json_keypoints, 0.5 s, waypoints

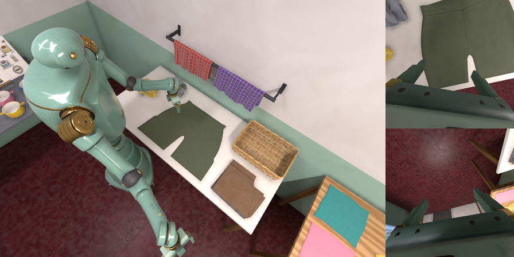R 346 -745 304, 22 -36 -91, 86 51 1, 110. L 471 85 260, 11 4 -99, 17 -98 -2, 110. Base. Camera 346 -706 1288, 16 49 -86, 97 -23 6
{"right": {"points": [320.0, -702.1, 412.8, 290.4, -778.1, 303.4, 402.5, -712.4, 304.6]}, "left": {"points": [458.2, 80.7, 378.7, 482.2, 21.4, 258.2, 459.8, 149.4, 260.8]}, "base": [0.0, 0.0, 0.000]}

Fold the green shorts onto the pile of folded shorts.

{"right": {"points": [331.7, -698.1, 413.4, 302.9, -792.2, 318.8, 398.5, -707.4, 294.7]}, "left": {"points": [541.4, 225.3, 435.5, 604.4, 186.1, 321.0, 543.5, 300.9, 321.9]}, "base": [0.1, 0.1, -0.001]}
